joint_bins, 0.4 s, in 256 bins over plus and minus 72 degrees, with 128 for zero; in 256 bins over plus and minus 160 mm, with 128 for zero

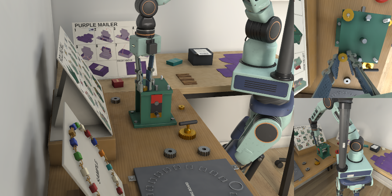R joints -63 33 -18 95 12 54 72, 368 396 171, 0 0 -100, -52 -85 0, 24. Torso joints 388. Base. Camera -116 1446 633, 37 -83 -41, -91 -42 3

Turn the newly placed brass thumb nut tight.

114 132 108 127 142 131 198 36 128 128 128 128
